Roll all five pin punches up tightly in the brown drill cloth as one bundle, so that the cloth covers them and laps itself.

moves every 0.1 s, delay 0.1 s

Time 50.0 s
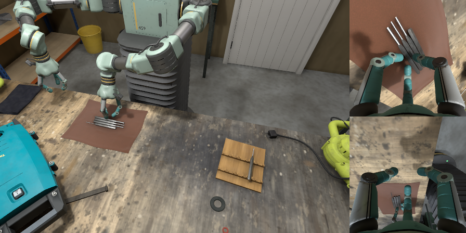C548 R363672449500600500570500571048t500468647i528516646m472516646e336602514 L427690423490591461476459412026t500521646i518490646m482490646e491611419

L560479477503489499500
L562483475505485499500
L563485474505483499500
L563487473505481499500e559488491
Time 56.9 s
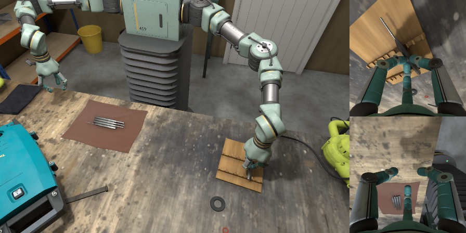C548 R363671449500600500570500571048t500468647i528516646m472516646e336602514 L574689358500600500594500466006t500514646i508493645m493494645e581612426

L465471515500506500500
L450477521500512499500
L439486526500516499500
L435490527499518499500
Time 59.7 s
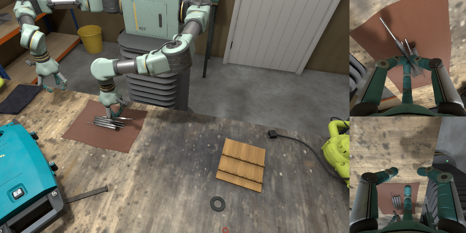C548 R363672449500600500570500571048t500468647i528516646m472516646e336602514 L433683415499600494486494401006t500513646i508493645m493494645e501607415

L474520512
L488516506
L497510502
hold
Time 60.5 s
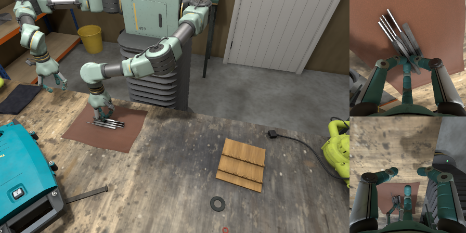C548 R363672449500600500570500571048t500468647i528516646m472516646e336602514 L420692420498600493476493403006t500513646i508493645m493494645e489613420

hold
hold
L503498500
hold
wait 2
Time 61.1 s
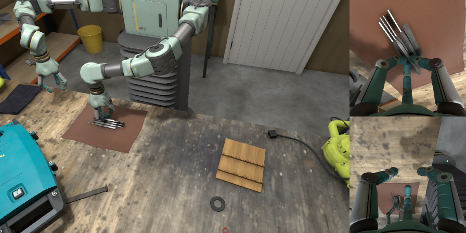C548 R363672449500600500570500571048t500468647i528516646m472516646e336602514 L421692420498600493476493403006t500513646i508493645m493494645e490613420

hold
L501500500
hold
L501501500t500497499i500503499m501503499
Lt500501500i504500501m496500501
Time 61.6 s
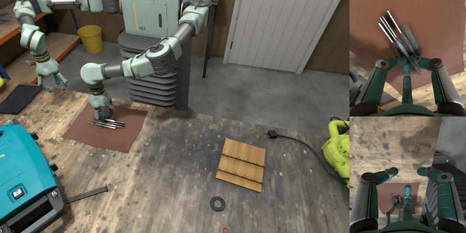C548 R363672449500600500570500571048t500468647i528516646m472516646e336602514 L421692420498600493476493403006t500513646i508493645m493493645e490613420

Lt500503500i507498501m493498501
Lt500503500i507498501m492498501
Lt500503500m494498501
R502499501t500497500i503501501m497501501 L502497501m498499501
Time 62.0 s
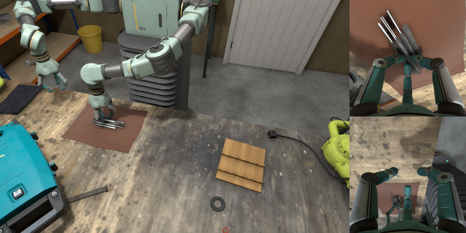C548 R363672449500600500570500571048t500468647i528516646m472516646e336602514 L421692419498600493476493403016t500516646i514492646m486492646e490613420

R508499502501502501500 L503491502t500500501
R516500503502505501500i502501500m498501500 L506483503500499500500t500504500i504498500m496498500
R531502504505510501500 L512475507501493498500t500513500i511494500m489494499
R543505506507514501500 L519472510502485496500t500517500i515492501m485491500
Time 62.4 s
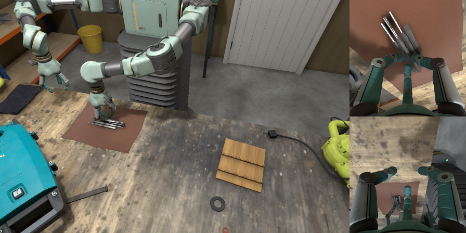C548 R366672450500600501573499569053t500465647i530517647m470517647e336602513 L422689420499600493476493403022t500519647i516490646m484491647e490612419

R553509507509517501500 L525474513503480495500
R556512508509519501500 L528480515504477495500i507496500
R557516508510519501500e517511455 L531486517505477495500
R555520508510519500500e519517457 L532491518505477495500
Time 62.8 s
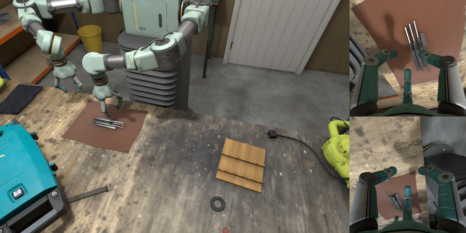C548 R383675452500599511585494553053t500465647i530517646m470517646e339604501 L430681424505600497499497400052t500535647i529483647m470483647e494606417

R550526507510519499500 L533494518505477495500
R543530506509518498500 L533498517505477496500
R530528504507515498500 L533500517506476496500
R518523503505511499500 L533503517506477497500
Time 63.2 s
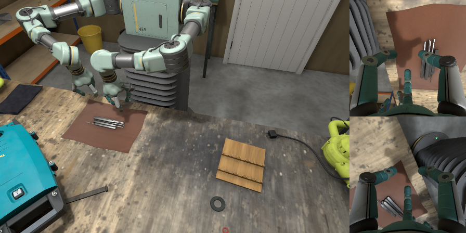C548 R399685454504597522594489532054t500465647i530517646m470517646e345611488 L441680430510599505526502403053t500535647i530483646m470482647e501607415

R508513502 L533506518507477497500
L532509517507477497500
L531513516507477497500
L528516514506477498500
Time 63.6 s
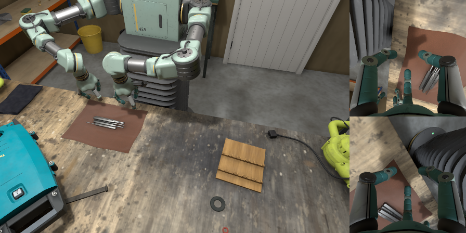C548 R402689455506597525596487525054t500465647i530517646m470517646e347617486 L451682436510598516551508414054t500535647i530483646m470482647e512612412

L522518511506480499500
L516518508505483499500
L509513504503489500500
hold
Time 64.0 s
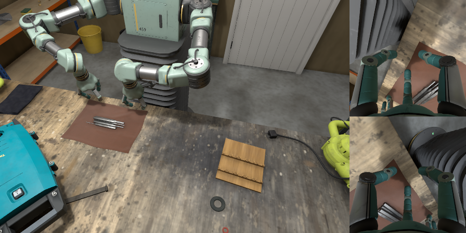C548 R402689455506597525596487525054t500465647i530517646m470517646e347617486 L458688440507597524570512429054t500535647i530483646m470482647e521621412

L501501501
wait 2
R501499500
hold
R500500502500502500500 L502500502500496500500
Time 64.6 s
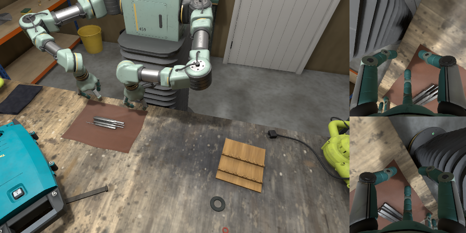C548 R402689455506597525596487525054t500465647i530517646m470517646e347617486 L459690440506597525572513431054t500535647i530483646m470482647e523623412

R497503504500507500500 L504502503500489500500
R496506505500508500500 L505505503500487500500
R497509504 L504508502500490500500
R500510503 L502510501
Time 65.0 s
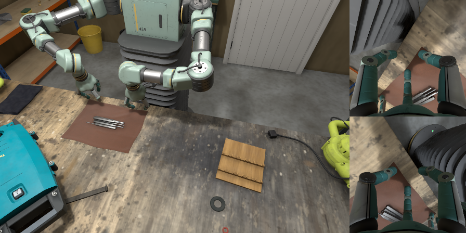C548 R401691456508597525597487519054t500465647i530517646m470517646e346618488 L459691441504597525579513439054t500535647i530483646m470482647e525625412

R501511501500501500500 L501512501
R501509500 L501510501
R501506500 L501506501
R502503500t500509500i493496500m507496500 L500503501t500491500i493504500m508505500
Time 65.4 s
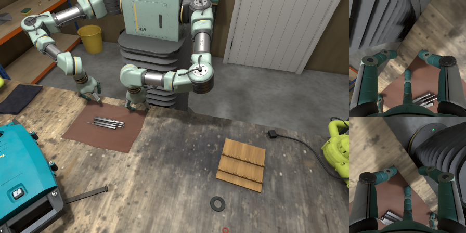C548 R401695456509597525598487517053t500465647i530517646m470517646e346620488 L460695441503597526580513441053t500535647i530483646m470482647e526628413

R503503500t500512500i490494500m510494500 L499502500t500488500i490506500m511506500
R504503499t500512500i490494500m510494500 L498503499t500487500i490506500m511507500
R504502498t500512500i490494500m510494500 L498502499t500487500i490506500m511507500
R504502499t500512500i490494500m510493500 L498502500t500487500i489506500m511508499
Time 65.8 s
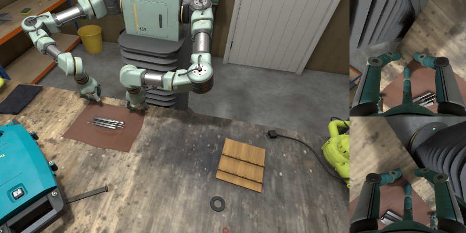C548 R401695455509597524598487517033t500477646i521512647m478514647e347620488 L459695440503597525580513441033t500522647i521488647m478485647e525628413

R503502499t500510500i490494500m510493500 L498502501t500494500i490506500m511509499
R503502500t500505500i495498500m509493500 L498502501t500495500i495503500m503504499
R503502500t500503500i495498500m499499500 L499502500t500498499i498501499m503504498
R503502500t500509496i489494494m511491494 L499502500t500489495i489506493m512509493
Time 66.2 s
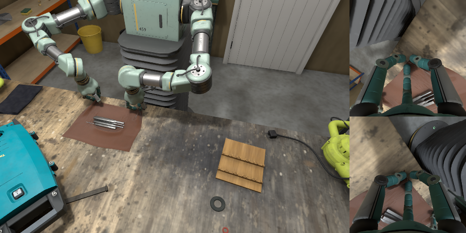C548 R402695454509597524598487517013t500488647i512507647m486510648e347621487 L457695440503597525580513441014t500513647i512494647m485489647e524628413

R503502500t500516492i480488487m520487487 L498502499t500483490i480511486m521515486
R503501499t500517490i479488485m522486485 L497501499t500484491i481511487m520514487
R504499498t500508496i490494494m512492493 L497499499t500494497i493504496m509506495
R504499497t500507496i491495494m510493494 L497499500t500497499i496502498m505504498
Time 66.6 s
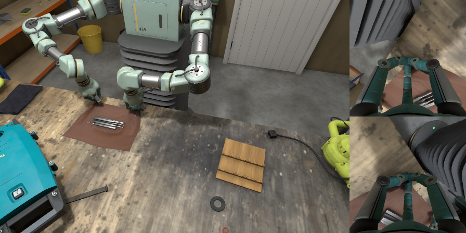C548 R403696453509597525598487517000t500494644i505503644m491506644e348621486 L456696439503597526580513441000t500506644i506497643m492494644e523629413

R504499497 L497499499m504504498
R504500497 L496499499i497502499
R504500498t500503499i496498498m505496498 L497500499i497501499m504503498
R504500498t500501500i499500500m501498499 L497500499t500497499
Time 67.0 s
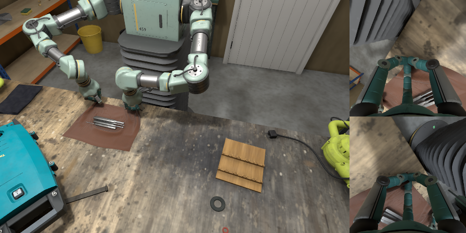C548 R404696452509597525598487517000t500493644i506503644m491506644e349622484 L455696439504597525580513441000t500507644i506497643m491494644e522629413

R504500497m502497499 L497500499i498501499m503503498
Rt500502499i497499499m503497498 L497500499i497502499m504504498
R503501498t500503499m504496498 Lt500496498i496502498m505504497
Ri496499498 Lt500495498m506505497
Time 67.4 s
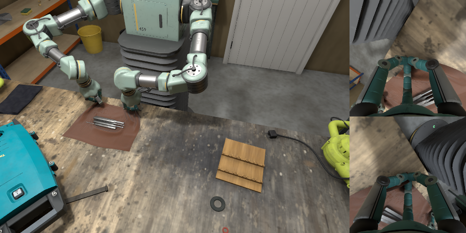C548 R405696451509597525598487517001t500493645i506503644m491507645e350622483 L454696438504597525580513441000t500507645i506497644m491494644e520629413

Ri496498498 Li495503497
Rt500509495i489494493m511492493 Lt500490494i489506492m513509491
Rt500516490i481489485m520487485 Lt500482489i480511484m522514484
R500499501t500519487i477487481m524485481 L501498500t500481487i478512482m523515481
R499495501 L502494500t500481488
R497490501t500519488 L504490499
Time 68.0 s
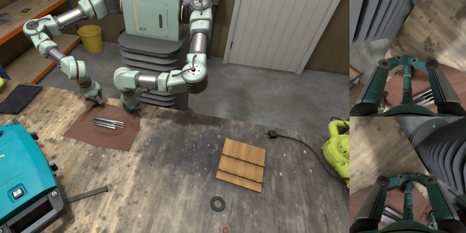C548 R405696451509597525598487517000t500494644i505503644m492506644e350622483 L453696438504597525580513441000t500506644i505497643m492494644e520629413

R494486500t500517490i480489485m521486485 L507487497t500486492i484509489m517511488
R494487499t500511494i487493491m514490491 L508488496t500492496i491505495m510507494
Rt500507497i491495495m509493495 L506492497t500493496i492505495m509506494
R499496500t500507496 Lm509507494
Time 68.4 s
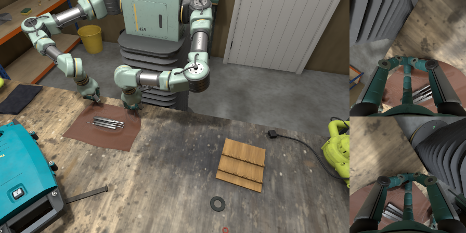C548 R403692451509597525598487517000t500494645i506503644m492506645e349620484 L455692437503597525580513441000t500506645i505497644m492494645e522626413

Rm510493494
Rt500508496i490495494
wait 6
R500494497499498500500 L500495498500502500500
R499489493499497500500 L499490494500503500500
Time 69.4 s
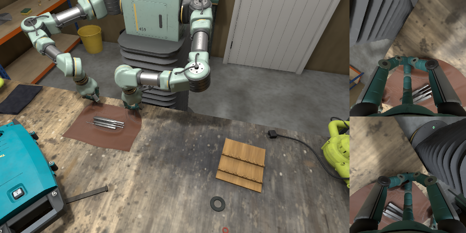C548 R403692451509597525598487517000t500494645i506503644m491506645e349619484 L455692437503597525580513441000t500506645i505497644m491494645e522626412

R497481488499494501500 L498483488499506500500
R496475485499492501500 L497478485499507501500
R495472481499491501500 L497475481498509501500
R495472479498491501500 L496475480498509500500
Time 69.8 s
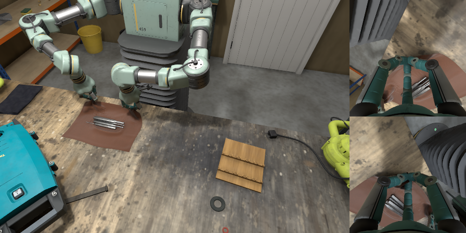C548 R401686446506597524596488524000t500494645i506503644m491506645e349615482 L454687433505597524576512436000t500506645i505497644m491494645e521621412

R494475476498491501500 L496477477498510500500
R494478474498491501500 L494479476498509500500
R494483471499490501500 L494483473499509500500
R493487469499491501500 L493488472498509500500
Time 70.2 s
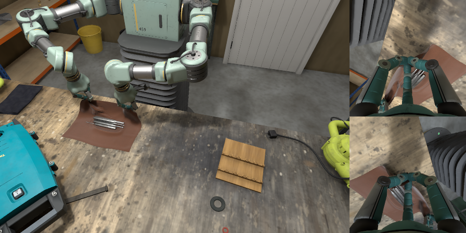C548 R399678438503597523593489535000t500494645i506503644m491506645e352609478 L452680425507597522568511428000t500506645i505497644m491494645e518613411

R493493468499490501500 L493493470498510500500
R493497467498491501500 L493498470498510500500
R493503469498491501500 L493503471498509500500
R494508469498491501500 L493508472498509500500
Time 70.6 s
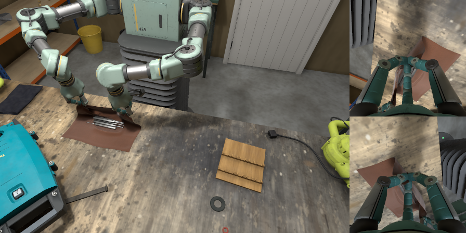C548 R396676427500598522589490545000t500494645i506503644m491506645e357605472 L450678414510598519560510420000t500506645i505497644m491494645e514608412

R494514472498491501500 L494513474498509500500
R494519474498490501500 L494517476498509500500
R495523477498490501500 L495521479498509500500
R496525480498491502500 L495523482498509500500
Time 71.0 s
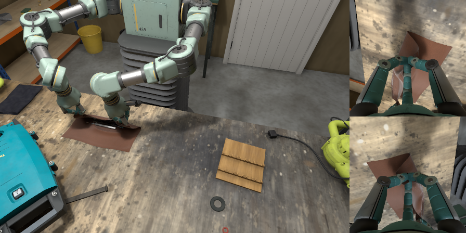C548 R393682417497598520583492554000t500494645i506503644m491506645e362606466 L447683405512598517551508414000t500506645i505497644m491494645e508609413

R497526486498492502500 L497524487498509500500
R499524492498493501500 L499522493498508500500
R500518497499494501500 L501517498498506501500
R502513500499496501500 L501512501498504501500
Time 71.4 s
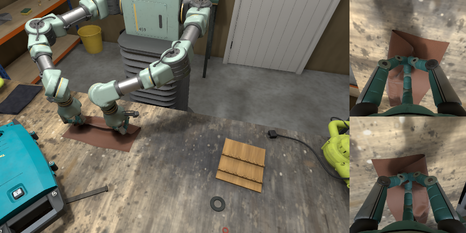C548 R392691412494598518578494562000t500494645i506503644m492506645e366611463 L446691400514598514542507409000t500506645i505497644m491494645e503613414

L501506502
R501503502
L501500502500500500500
hold
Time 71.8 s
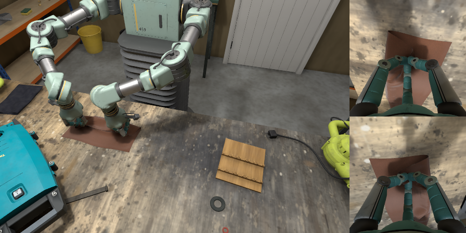C548 R392693412493598517576495564000t500494645i506503644m492506645e367613462 L446693400513598512540506408000t500506645i505497644m491494645e503615415

R501498501
hold
Lt500492496
Rt500505497i493497496m507494496 Lt500495497i495503497m507505496
Rt500497500i501502500m500498499 Lt500503500i502499500m500501499
Rt500490501i508506502m494502501 Lt500510501i509495502m494498501
Rt500489501i510507502m493503501 Lt500511502i511494503m493497502
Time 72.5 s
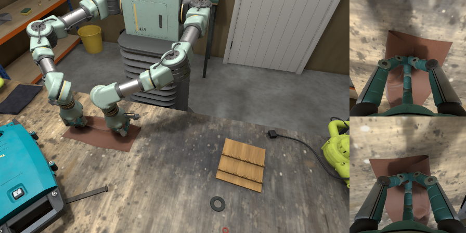C548 R392693412493598517576495564000t500493645i506502644m491506645e367613462 L446694400514598512540506408000t500507645i505497644m491494645e503616415

Rt500491501m492503502 Lt500509501m493496502
Rt500496501m496502501 Lt500504501i504497502
Lt500501500m499499500
Rt500497500i503501500m498502500 Lt500502500i503498500m498499500
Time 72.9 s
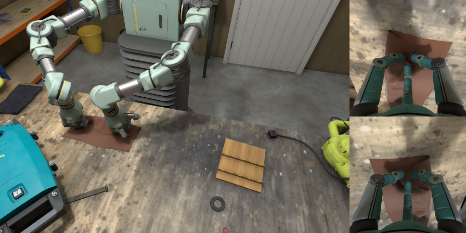C548 R392693412493598517576495564020t500482647i515509646m484509646e367613462 L446694400514598512540506408020t500518646i515491646m484491646e503616415

R499497498t500489500i510505500m491506500 L503497497t500511500i510495500m491495500
R497496494t500484500i514508500m486508500 L504496492t500516500i514492499m486492500
R494494488499498500500 L506494485499501500500t500514500i512493500
R492492484498497500500 L506493481498503501500
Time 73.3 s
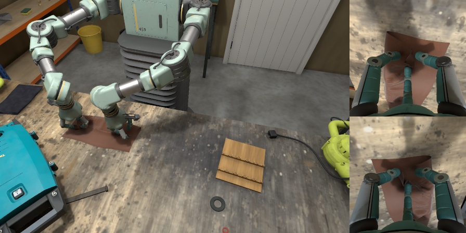C548 R392693410493598517576495564043t500469647i525514646m475515646e367613462 L446693399514598512540506408042t500530647i525486646m475486646e503615415

R493492483494492501500 L504492480495508502500
R495493485491487501500 L501493481492514503500
R497494487488483502500 L498494484489518503500
R497494488487482502500 L497495485487520504500
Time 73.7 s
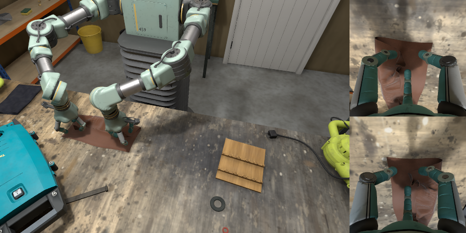C548 R389691404491599510569500572053t500465647i530517646m470517646e368612461 L447691392512599505530501405053t500535647i530483647m470483646e503613414

R497495488486482502500 L496495486487520504500
R497495488487482502500 L496495485487520505500
R498495488487481502500 L496495485487520505500
R497495488487481502500 L496496485487520505500
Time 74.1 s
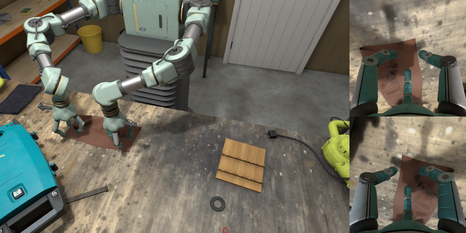C548 R387690399488599492552513584053t500465647i530517646m470517646e364611464 L445690386506599488507487401053t500535647i530483647m470483646e506611413

R498496488486481502500 L497496485487520504500
R497496488487482502500 L497496486487520504500
R498496490488485502500 L497496487489517504500
R498496492491488502500 L498496490491514503500
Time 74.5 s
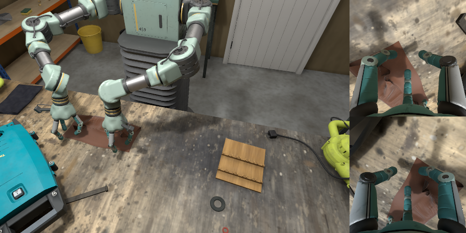C548 R386689395490596474532528590053t500465647i530517646m470517646e360612469 L443689380497596472485472405053t500535647i530483647m470483646e510610412

R500497496494492501500 L499497494494509502500
R500498498
hold
hold
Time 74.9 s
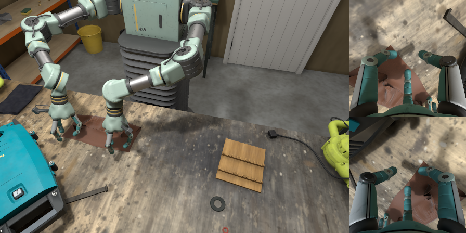C548 R386688392491594467524534591053t500465647i530517646m470517646e358613471 L442688378492594467476466409053t500535647i530483647m470483646e513610412

hold
R499507501500499500500 L504507499500498500500
R497514500500497500500 L506514498500497500500
R497518500 L506518498
R498515500 L504515499
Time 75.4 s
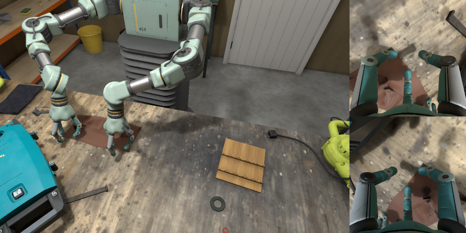C548 R385691392492594467522534591053t500465647i530517646m470517646e358614471 L444691377492594467477466409053t500535647i530483647m470483646e513611412

R500509501 L502509500
R501504501t500505500i497498500m503498500 L502504501t500496500i496502500m503502500
R503502502t500513499i490495500m510494500 L501502502t500488500i490506500m510506500
R504502501i490495500 L499502503t500488500i490506500
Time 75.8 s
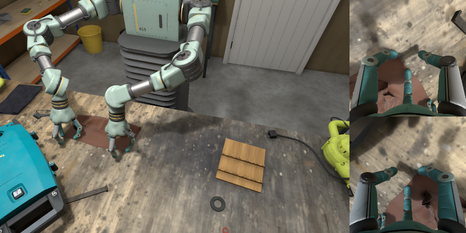C548 R385694392492594467521534592050t500468647i529516646m471516646e358617471 L444694377492594466478466409050t500533647i528484647m471484646e513614412

R505502501t500513500i490495500m511495500 L498502503t500488500i490506500m510505500
R504501502t500511500i490495500m511495500 L498501503t500488500i489506500m511505500
R504501503t500511500i490495500m511495500 L498501503t500488500i489505500m511505500
R504501503t500505500i491495500m511495500 L499501503t500495500i495502500m511505500
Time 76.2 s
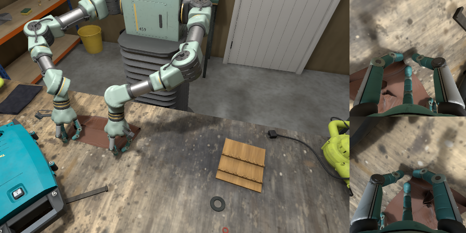C548 R386695392492594467521534592022t500484647i517510646m481509647e358617471 L443695378492594467478466409022t500517647i516491647m481490647e512614412

R504501502t500504500i496498500m506498500 L499501503t500496500i495502500m506502500
R505500502t500501500i499500500m502500499 L499501503t500499500i499501500
R505500502t500506498i495497497m506498497 L498500504t500494498i494503497m505501497
R505500502t500510496i489494494m512495494 L497500504t500490496i489506494m511505494
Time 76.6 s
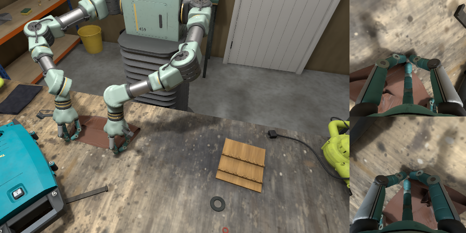C548 R387695393492594467521534592009t500489646i511506646m488506646e359617471 L442695378492594466478466409009t500512647i511494647m488495647e511615412

R505500502t500512494i486492492m514493492 L497500504t500489495i487507493m512506493
R505499502t500508496i489494494 L498499504t500493497i491505495m509504495
R506499502t500495502i502501502m498502502 L498499504t500505502i503497502m499498502
R506499502t500494503i503502503m498502503 L498499504t500506503i503497503m499497503
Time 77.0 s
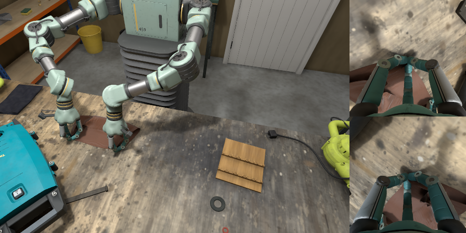C548 R389696393492594467521534592000t500493645i507504644m492504645e359618470 L441696379493594466478466409000t500506645i507497645m491496645e510615413

R506499502t500493503i503502503m498503503 L498499504t500507503i504496503
R505500503t500497501 L498500504t500502500m499497502
R505501503t500500499i501503502m498503502 L498501504
R505502502t500502499 L497502504t500499499
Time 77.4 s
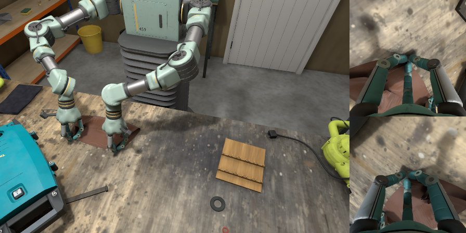C548 R390695394492594466521535591006t500487647i510504647m491505646e359618470 L440696380493594466478465409006t500512647i510496647m491495646e509615413

R504502502 Li501496502m498497502
Ri501504501m497503502
Li500495501m497497502
Rt500504500i495501500m503499501 Lt500496500i496499500m502501501
Rt500505500i494499500m504498500 Li494501500m504502500
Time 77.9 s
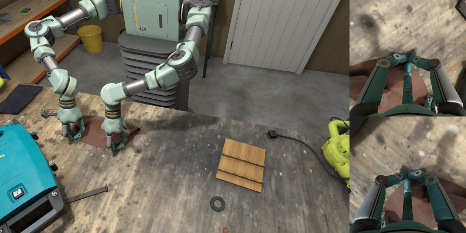C548 R391695394492594466521535591005t500489647i510504647m492505646e359618470 L439695381493594466478465409005t500511646i511496647m492495647e508615413

Rt500505500m504498500 Lt500495500m504503500
Rt500506500i493498500m506498500 L501502501t500495500i494502499m505503499
Rt500506499i497501499m506497499 Lt500494500i497499499m506503499
Rm502500499 Lt500494500m503500499
